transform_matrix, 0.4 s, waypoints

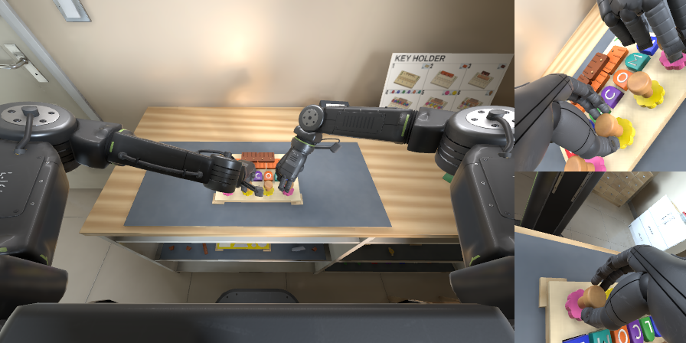R 444 -98 68, 0 1 -100, -78 62 0, 29, tips 13 19 105, 20 60 106, 6 60 105, -8 34 56, -18 32 50. L 444 30 69, -1 0 -100, -95 30 1, 29, tips 13 -18 105, 20 -60 105, 6 -60 105, -8 -34 55, -18 -33 50. Base. Head 0 54. Camera 128 0 570, 59 0 -81, 0 -100 0
right matrix: -0.621 -0.784 0.003 0.444 -0.784 0.621 0.006 -0.098 -0.007 0.002 -1.000 0.068; gripper: 0.029; thumb: 0.013 0.019 0.105; index: 0.020 0.060 0.106; middle: 0.006 0.060 0.105; ring: -0.008 0.034 0.056; little: -0.018 0.032 0.050
left matrix: -0.299 -0.954 -0.011 0.444 -0.954 0.299 0.002 0.030 0.002 0.011 -1.000 0.069; gripper: 0.029; thumb: 0.013 -0.018 0.105; index: 0.020 -0.060 0.105; middle: 0.006 -0.060 0.105; ring: -0.008 -0.034 0.055; little: -0.018 -0.033 0.050
base: 0.000 0.000 0.000
head: 0.001 0.941

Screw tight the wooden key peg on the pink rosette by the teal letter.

right matrix: -0.501 -0.866 0.000 0.444 -0.866 0.501 0.000 -0.098 0.000 0.000 -1.000 0.069; thumb: 0.013 0.018 0.105; middle: 0.006 0.061 0.106; ring: -0.008 0.033 0.056; little: -0.018 0.033 0.050
left matrix: -0.143 -0.990 0.001 0.444 -0.990 0.143 0.005 0.031 -0.005 0.000 -1.000 0.070
